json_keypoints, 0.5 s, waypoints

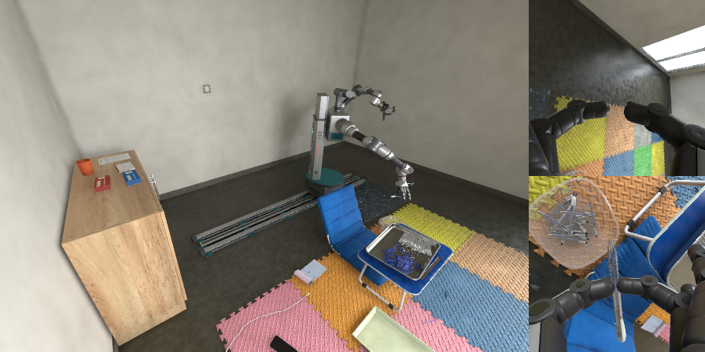R 527 -685 415, 3 -40 -91, 8 -91 41, 1, tips 0 -11 129, 23 78 145, 0 7 131, -23 78 145. L 620 55 964, 86 -3 -51, 41 -54 73, 13, tips 0 16 129, 23 -102 129, 0 -14 131, -23 -103 129. Base. Camera -489 -2434 1501, -8 88 -46, 100 8 -2
{"right": {"points": [523.5, -636.0, 524.5, 526.5, -674.9, 410.5, 528.1, -694.2, 419.1], "thumb": [0.0, -11.5, 129.0], "index": [23.0, 77.7, 145.4], "middle": [0.0, 7.5, 130.6], "ring": [-23.0, 77.6, 144.7]}, "left": {"points": [516.7, 58.9, 1025.1, 626.8, 45.8, 976.5, 613.4, 63.6, 952.3], "thumb": [0.0, 16.2, 129.1], "index": [23.0, -102.4, 129.4], "middle": [0.0, -14.4, 130.7], "ring": [-23.0, -102.6, 129.1]}, "base": [0.0, 0.0, 0.000]}

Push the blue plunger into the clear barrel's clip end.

{"right": {"points": [523.3, -636.5, 402.0, 526.3, -675.9, 288.3, 527.9, -694.1, 296.4], "thumb": [0.0, -0.2, 121.2], "index": [23.0, 78.2, 144.7], "middle": [0.0, -12.5, 115.2], "ring": [-23.0, 78.3, 144.4]}, "left": {"points": [517.0, 58.9, 903.2, 627.1, 45.7, 854.6, 613.4, 63.7, 830.1], "thumb": [0.0, 16.9, 129.1], "index": [23.0, -102.5, 129.4], "middle": [0.0, -13.6, 130.6], "ring": [-23.0, -102.5, 129.3]}, "base": [-0.1, -0.1, 0.000]}
